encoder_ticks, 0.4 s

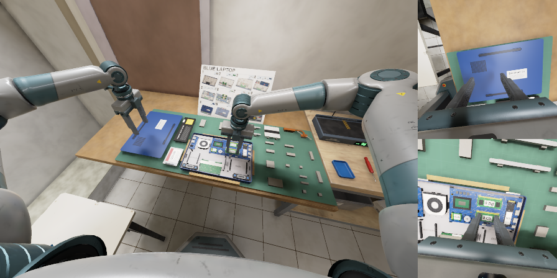R joints 94 25 -110 108 -92 71 -89, 551 -80 43, 0 0 -100, -15 -99 0, 38. L joints 93 57 -96 99 -89 86 -56, 606 382 118, 0 0 -100, 99 -15 0, 76. Torso joints 730. Base. Camera 134 7 602, 65 5 -76, 8 -100 0
3118,2333,796,3273,999,2859,1031,38,3102,2697,955,3175,1032,3026,1406,76,730,0,0,2048

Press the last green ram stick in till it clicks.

3094,2328,787,3255,979,2846,1026,38,3100,2693,955,3167,1033,3026,1402,76,729,0,0,2048
